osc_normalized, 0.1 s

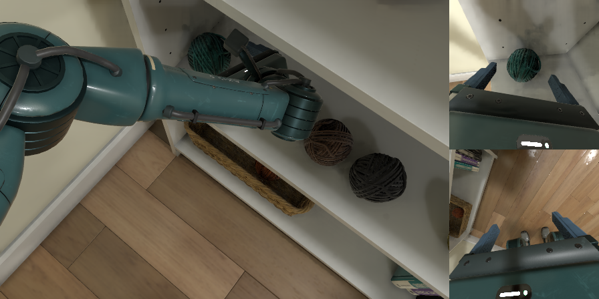R 487 17 639, 0 0 -100, 0 -100 0, 110. L 323 705 477, -34 74 -58, 91 41 -1, 109. Camera 277 357 1020, 6 34 -94, 99 -12 2

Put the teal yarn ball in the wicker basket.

[0.000, 0.000, 0.000, 0.000, 0.000, 0.000, -1.00, -0.024, 0.054, -0.041, 0.000, 0.000, 0.000, -0.98]
